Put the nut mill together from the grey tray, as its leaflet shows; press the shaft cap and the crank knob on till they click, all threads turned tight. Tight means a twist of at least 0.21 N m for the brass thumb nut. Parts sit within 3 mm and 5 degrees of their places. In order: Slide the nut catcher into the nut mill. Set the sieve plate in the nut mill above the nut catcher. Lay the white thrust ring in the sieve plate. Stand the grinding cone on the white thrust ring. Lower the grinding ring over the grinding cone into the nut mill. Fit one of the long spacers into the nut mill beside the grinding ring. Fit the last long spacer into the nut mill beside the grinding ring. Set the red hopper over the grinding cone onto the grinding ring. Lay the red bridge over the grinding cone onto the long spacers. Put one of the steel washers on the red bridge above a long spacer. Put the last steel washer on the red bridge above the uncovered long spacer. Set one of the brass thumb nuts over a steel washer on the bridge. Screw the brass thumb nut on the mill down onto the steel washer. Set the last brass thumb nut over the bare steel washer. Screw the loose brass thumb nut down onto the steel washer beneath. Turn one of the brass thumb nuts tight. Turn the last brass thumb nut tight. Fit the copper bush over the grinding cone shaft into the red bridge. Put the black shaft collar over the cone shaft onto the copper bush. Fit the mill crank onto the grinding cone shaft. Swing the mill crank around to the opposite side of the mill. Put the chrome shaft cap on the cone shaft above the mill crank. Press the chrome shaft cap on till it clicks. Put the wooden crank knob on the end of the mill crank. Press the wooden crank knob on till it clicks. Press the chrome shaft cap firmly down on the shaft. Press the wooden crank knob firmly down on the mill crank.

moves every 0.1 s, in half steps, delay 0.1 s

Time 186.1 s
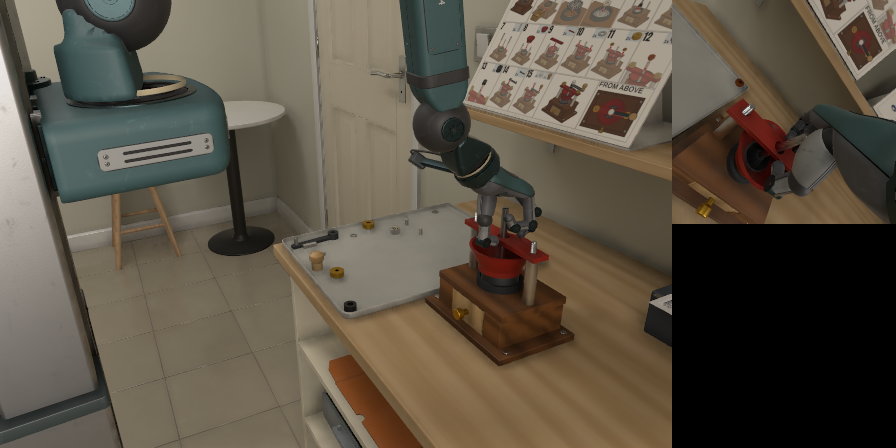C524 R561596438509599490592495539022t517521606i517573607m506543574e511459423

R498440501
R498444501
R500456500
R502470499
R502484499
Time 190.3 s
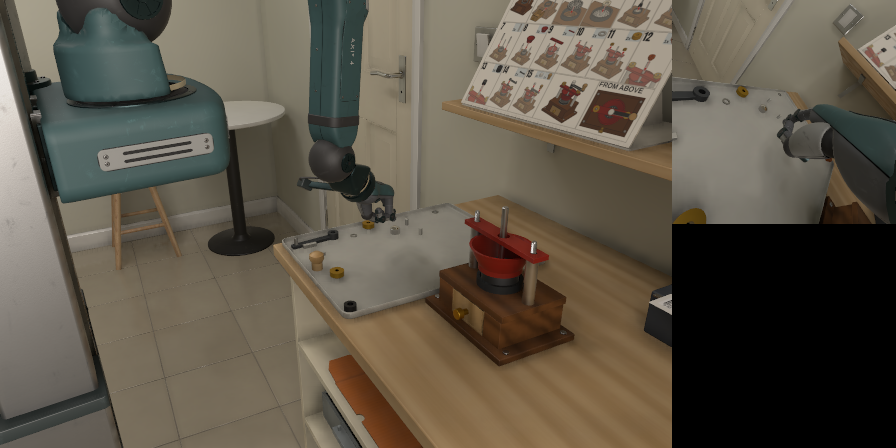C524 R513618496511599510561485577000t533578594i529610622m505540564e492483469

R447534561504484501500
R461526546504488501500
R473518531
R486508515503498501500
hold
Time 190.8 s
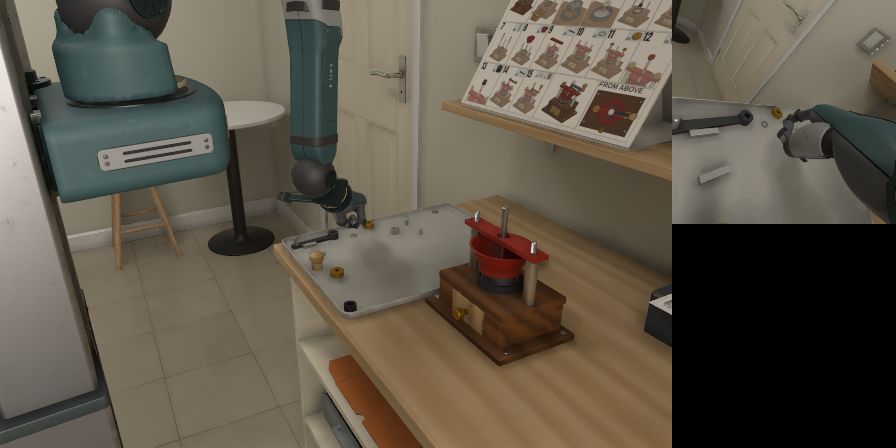C524 R502625509509598515553483583000t533578594i529610622m505540564e486490476

R498500501500500500500
hold
hold
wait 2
R487510507500496500500
R477522512500494500500
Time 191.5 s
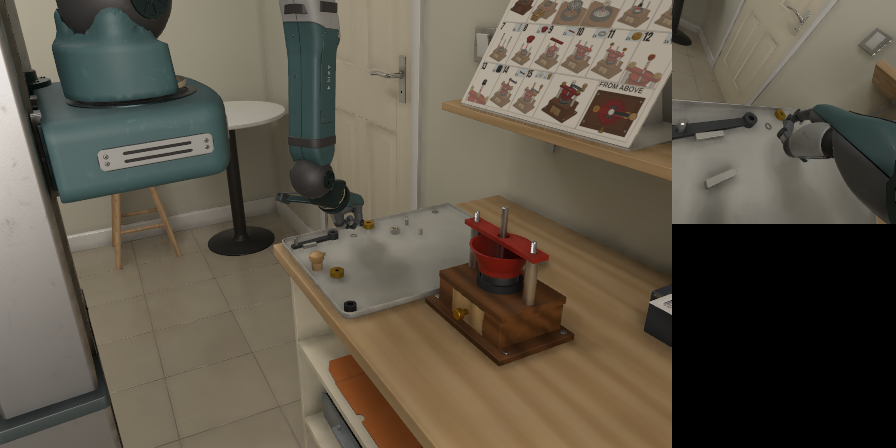C524 R501626509509598515552483583000t533578594i529610622m505540564e485491476

R481528511500494500500
R491528505
R500522500
R499518498
hold
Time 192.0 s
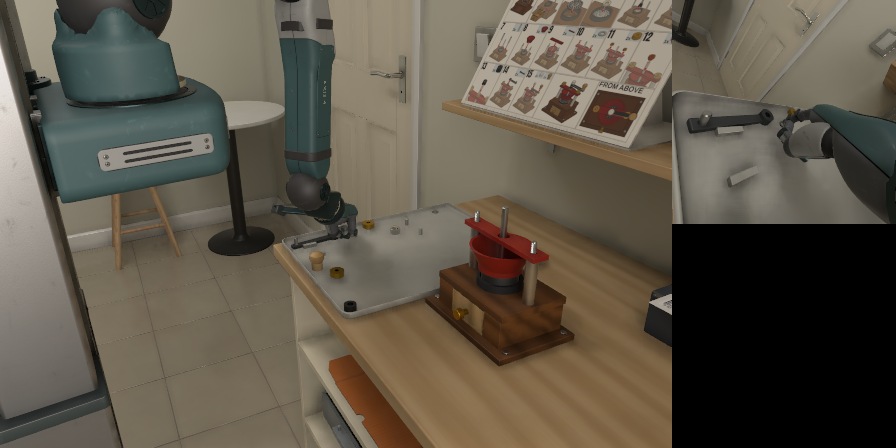C524 R499633511509598515550482585000t533578594i529610621m505540564e484497478

hold
hold
R494500500
R487502500500498500500
Ri500499500
hold
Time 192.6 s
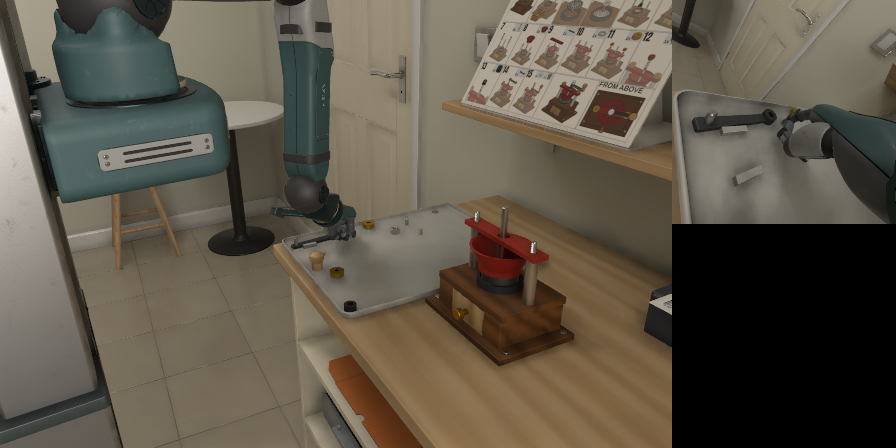C524 R497633511509598515549482585000t533578594i529611621m505540564e483498478

hold
hold
hold
hold
hold
R500474500
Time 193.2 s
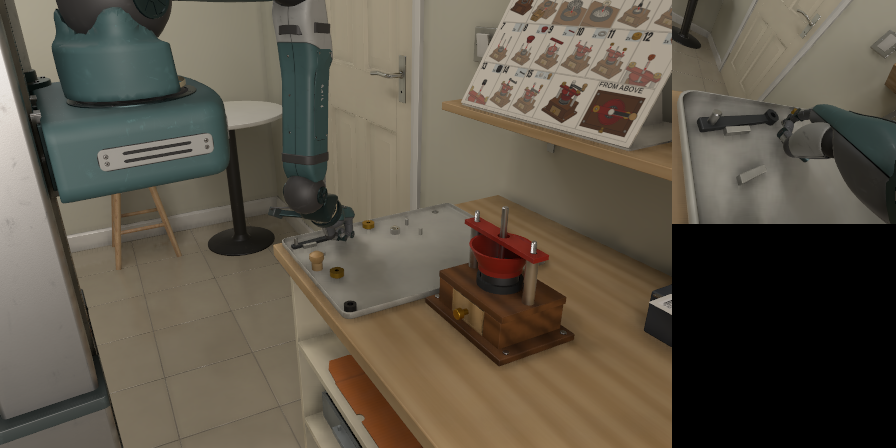C524 R497633511509598516549482585000t533578594i529610621m505540564e483498478

R500450500
R500440500
R500444500
R501456502
R501468502
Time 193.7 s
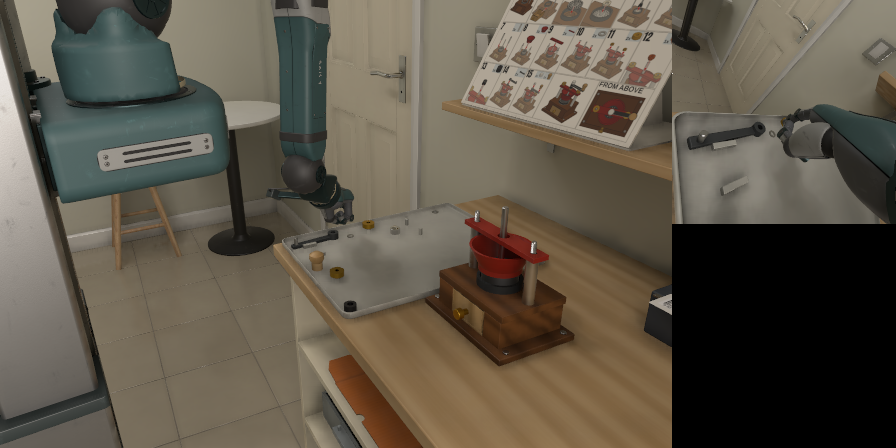C524 R497621511509598516549482585000t533578594i529610621m505540564e482485477

R500484500
hold
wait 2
Rt500498502i499500500
Rt499485515i496499501m500500502
Rt493454531i491498502m501501505
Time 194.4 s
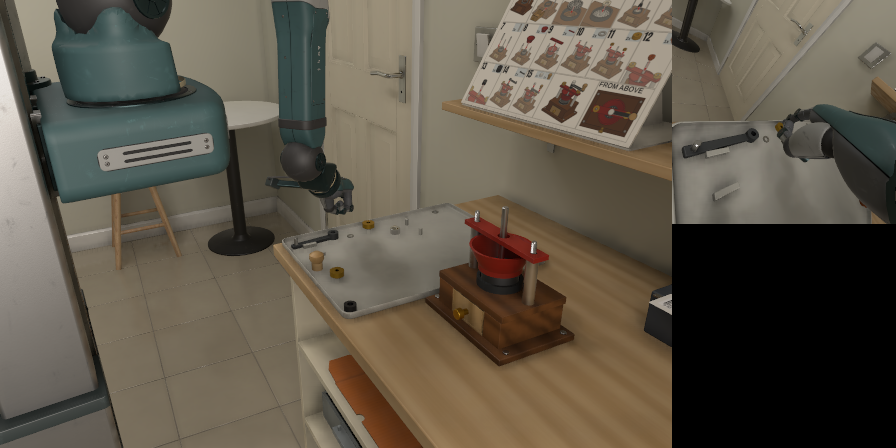C524 R497618511509598515549482585000t533575598i527609621m505540564e482483477

Rt488427528i491497502m501502507
Rt486429514i492496502m501501506
Rt488451500i495497501m500502505
Rt493475495m500502504
hold
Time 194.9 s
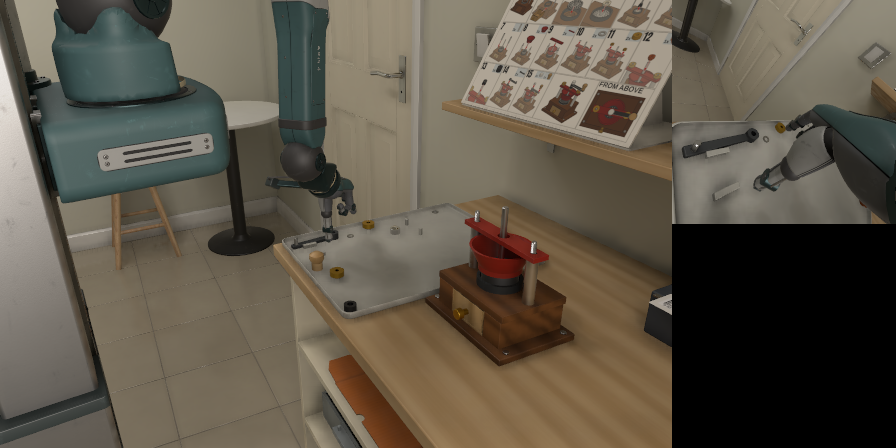C524 R497618511509598515549482585064t517494625i516606624m506542573e482483477

Ri499500500
R507506513496500501500t499513501i499489502
R520518533492500503500t499517499
R532526550491500505500t500516495i500487500
R536530555489502506500t500513488i500490493
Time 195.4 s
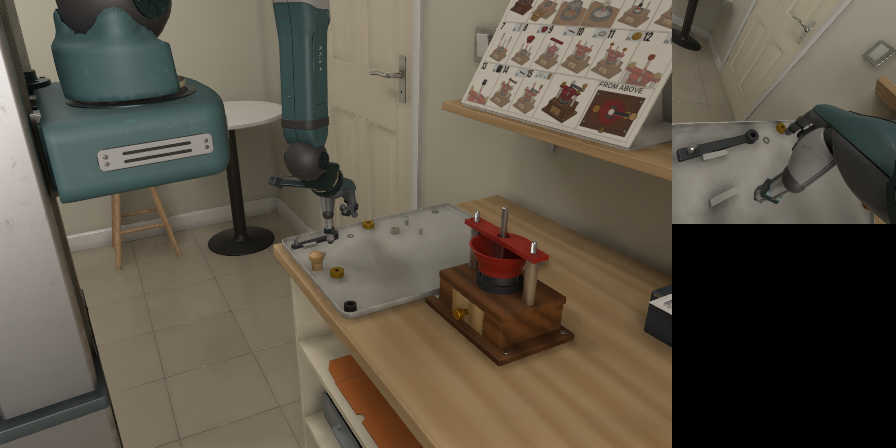C524 R500621515507599512549486586052t515502623i515595626m506543574e482485477

R532524548491502505500t501511485i500490489
R525516534493500505500t501512488i501489483
R516510520496500501500t501513493i501490488
Ri501490493
Rt500504499i501490499
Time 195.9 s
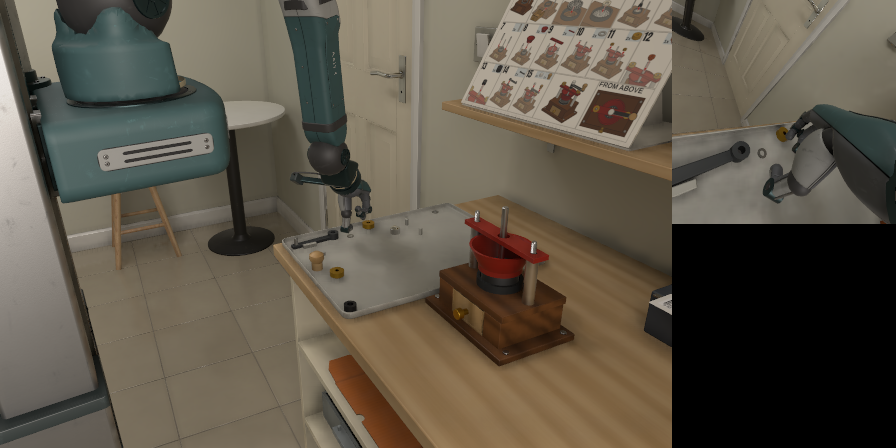C524 R506626524503600506550493586023t516521607i516576608m506543574e483489477

Ri500495500
Rt500499500i500496500
Ri500498500
Rt501503500
Rt500501499i500497499m500500499
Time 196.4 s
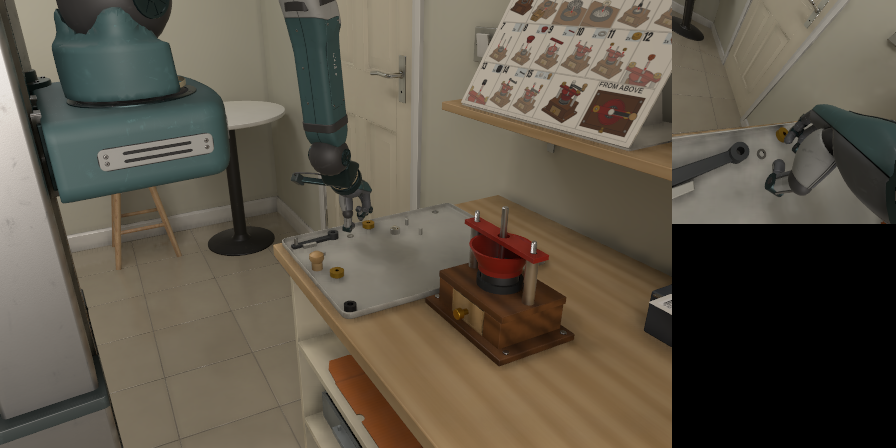C524 R506626524504600506550493586016t517525606i517568608m506543574e483489477

Rt500502500i500499500m500500499
Rt500502499i500497499
Rt500501500i500501500m500500501
R494508502m500500501
R486522507500496500500
R482530509
R486530507
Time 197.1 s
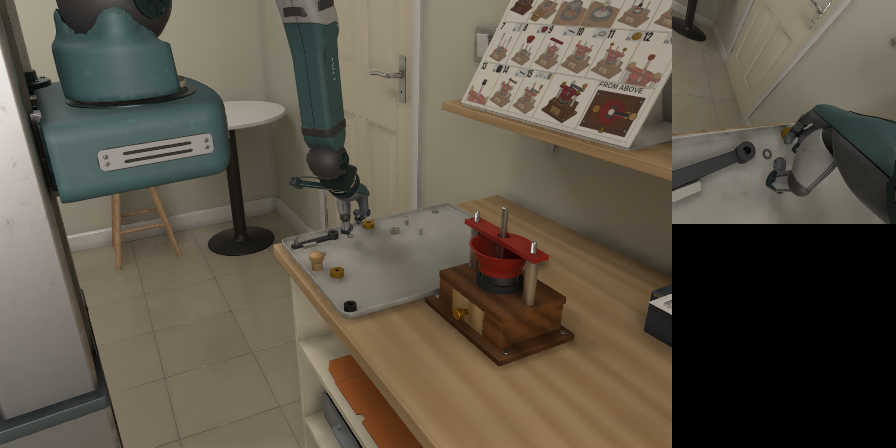C524 R503630526503600506549493587014t517526606i517568608m506543574e482493478

R492526503500498500500
R498520501
R500514500
hold
Rt501504501i501495500
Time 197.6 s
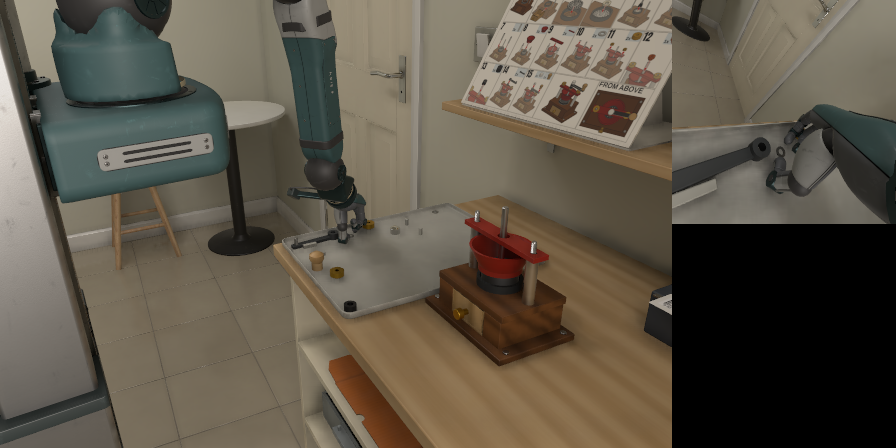C524 R503633526503600506548493588014t517526605i517568608m506543574e481497479

hold
Ri500495500
Ri500495500
Rt501503500i500495500
Rt501504500i501495500
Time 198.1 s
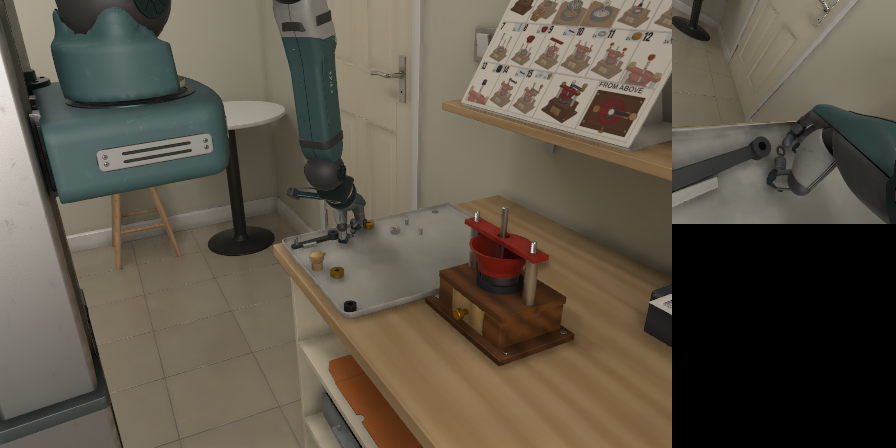C524 R503633526503600506548493588008t517529606i518560608m506543574e481497479

Rt501504500i501495500
Rt501504501i500501500
Rt500504501
Rt501500500i500499499
Rt501502499i501495499m500500498
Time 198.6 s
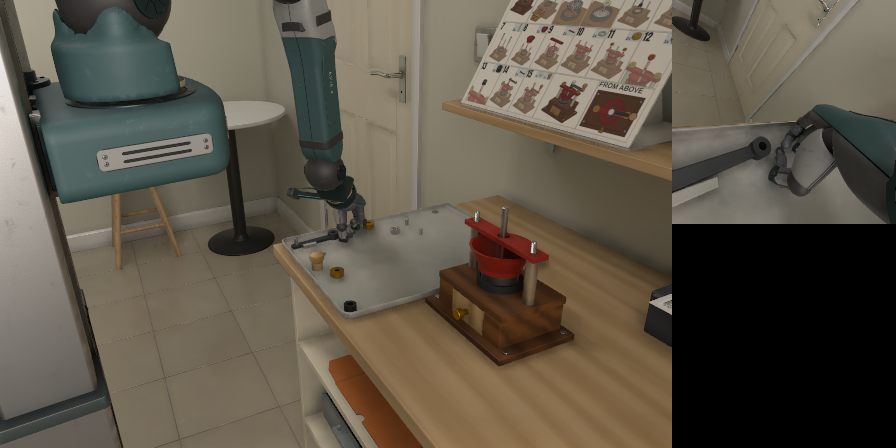C524 R503633526503600506548493588003t517532606i519558607m506543574e481497479

Rt501502499m500500497
Ri500496498m500500497
Rt500502499i500495498m500500497
Rm500500497
Rm500500497
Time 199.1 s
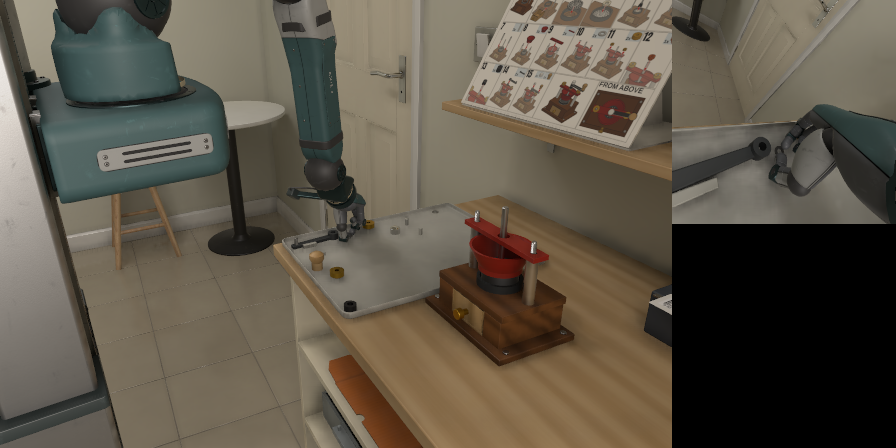C524 R503633526503600506548493588003t518533606i518557608m506544570e481497479

hold
Rm500500497
hold
R502500499
R504474494500502500500m500501498
R510444481500504500500
R524432453500510500500
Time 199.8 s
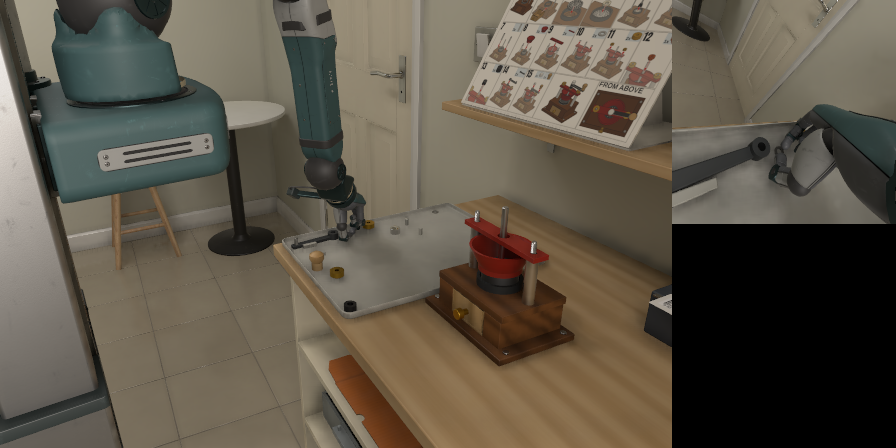C524 R503630525503600506549493587003t518533607i518557609m506544565e482491478

R539442423500516500500
R548452407500520500500
R550458402500522500500
R550458402500522500500
R551458399498524501500
